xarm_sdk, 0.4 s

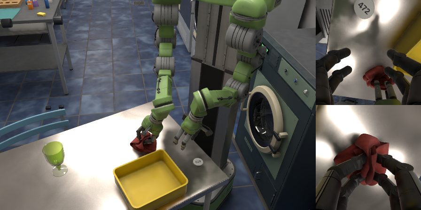R 417 -43 60, 7 -36 -93, 18 -91 37, 3, tips 19 -6 147, 18 13 148, -18 8 148, -18 -8 147. L 351 132 111, 5 -25 -97, 100 5 3, 62, tips 18 39 146, 18 -39 147, -18 -39 147, -18 39 147. Base. Camera 1125 638 1016, -60 -51 -61, -65 76 0
right.set_servo_cartesian([416.5, -42.6, 59.5, 158.2, 0.0, 10.9])
right.set_gripper_position(17)
right.move_thumb(18.9, -5.8, 147.3)
right.move_index(18.4, 12.8, 147.9)
right.move_middle(-18.4, 8.2, 147.8)
right.move_ring(-18.4, -8.3, 147.5)
left.set_servo_cartesian([350.6, 132.2, 110.9, 177.9, 14.7, 92.3])
left.set_gripper_position(417)
left.move_thumb(18.2, 39.2, 146.5)
left.move_index(18.4, -38.7, 146.8)
left.move_middle(-18.4, -38.6, 146.6)
left.move_ring(-18.4, 38.6, 146.8)
base.move(0.0, 0.0, 0.0)

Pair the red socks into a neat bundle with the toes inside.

right.set_servo_cartesian([405.7, -26.3, 55.3, 158.3, 3.4, 19.7])
right.set_gripper_position(0)
right.move_thumb(18.2, 26.5, 125.2)
right.move_index(18.4, -32.7, 116.6)
right.move_middle(-18.4, -34.9, 115.6)
right.move_ring(-18.4, 34.5, 115.6)
left.set_servo_cartesian([344.1, 164.7, 108.1, 181.9, 10.0, 112.3])
left.move_thumb(18.2, 39.4, 146.5)
left.move_index(18.4, -39.1, 146.8)
left.move_middle(-18.4, -38.9, 146.6)
left.move_ring(-18.4, 38.9, 146.8)
